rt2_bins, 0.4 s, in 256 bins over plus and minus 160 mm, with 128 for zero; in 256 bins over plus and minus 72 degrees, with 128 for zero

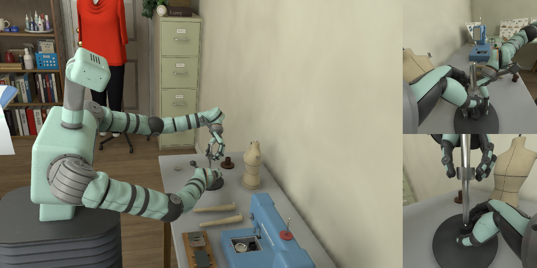R 585 187 29, -11 71 -70, 96 26 11, 46, tips 12 10 104, 18 69 105, 3 69 105. L 587 192 136, -53 -37 -76, -55 83 -2, 29, tips 13 -18 105, 18 -59 105, 4 -60 105. Base. Camera 231 -1056 860, 21 88 -43, 98 -21 6

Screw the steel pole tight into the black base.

0 128 128 128 128 128 128 99 128 128 128 128 128 128 128 128 128 127 128 127 129 127 155 166 128 128 128 128 128 128 128 128 128 128 128 128
